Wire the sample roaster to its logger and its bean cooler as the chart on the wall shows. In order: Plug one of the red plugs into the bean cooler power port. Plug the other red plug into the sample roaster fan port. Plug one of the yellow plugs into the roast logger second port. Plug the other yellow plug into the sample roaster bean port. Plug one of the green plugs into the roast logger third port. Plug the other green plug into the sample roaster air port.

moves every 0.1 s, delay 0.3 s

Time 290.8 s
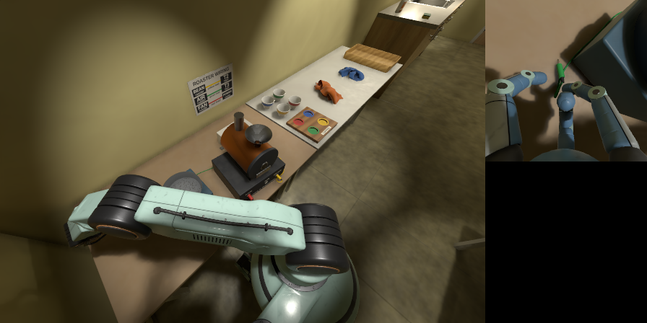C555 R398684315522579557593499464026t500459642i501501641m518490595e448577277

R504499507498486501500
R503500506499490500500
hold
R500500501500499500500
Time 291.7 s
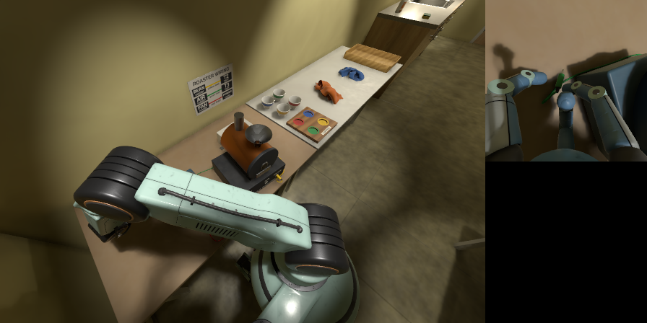C555 R399684319501581559600500499026t500459642i501501641m518490595e453565281

R502505502492498497500
R501505502492498496500
R501506502494499497500
R501508501496500498500
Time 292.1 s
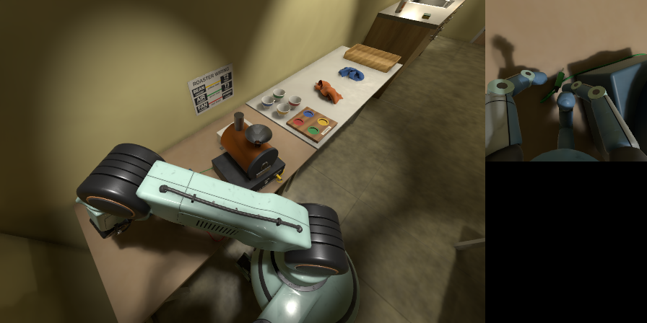C555 R400686320503586551600495502026t500459642i501501641m518490595e453565283

R501509501
R501509500
R501505500
R500502500
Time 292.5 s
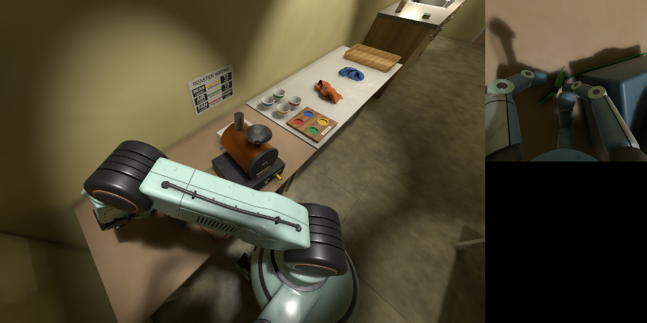C555 R400689320505588547600493503026t500459642i501501641m518490595e453567285

Rt500500498
hold
Rt500505498
Rt500513500
Rt500507503
Rt500507503
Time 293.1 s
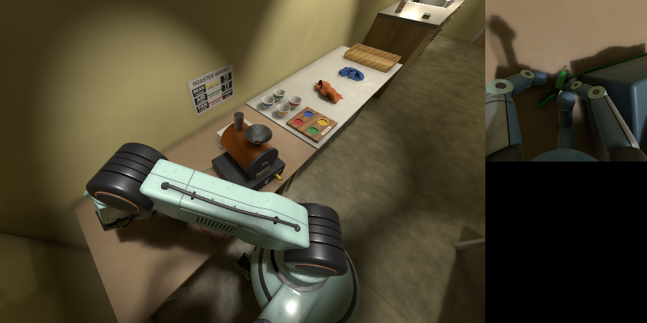C555 R401690320505588547600493503026t500459640i501501641m518490595e452568285

Rt500508502
Rt500510500
Rt500512499
Rt500513497
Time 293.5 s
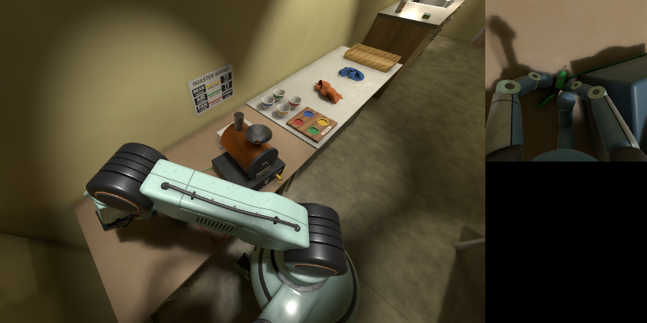C555 R401690320505588547600493503019t500470642i501501641m518490595e452568285

Rt500515495i500498500
Rt500515494i499494500
Rt500515494i499489498
Rt500515493i496488496
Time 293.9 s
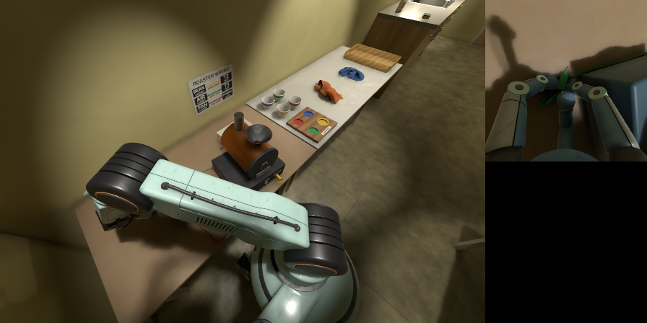C555 R401690320505588547600493503013t500481642i501504642m518490595e452568285

Rt500515493i494487493
R500499500t500515493
R499495501
R498492501
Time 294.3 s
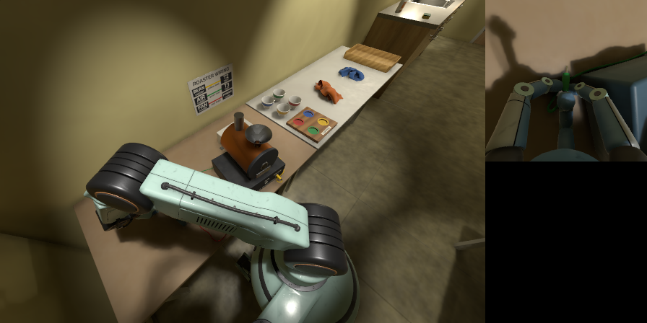C555 R401690320505588547600493503012t500487641i502509645m518490595e452568285

R497489501
R496487501
R496485502
R497486502
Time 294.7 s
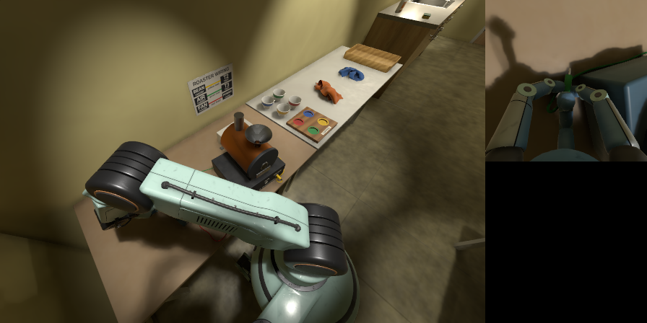C555 R400688321505588547600493503012t500489641i500511644m518490595e453566285

R498491501
hold
hold
R495491504
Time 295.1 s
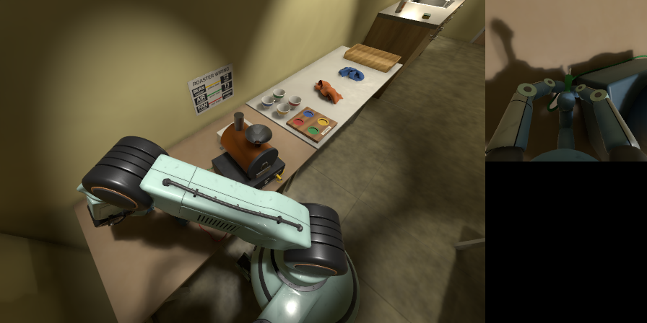C555 R399682321505588547600493503012t500489641i500511644m518490595e454563285

R491482509501499500500
R491479516502494502500
R492479523503488504500
R495479528505482505500
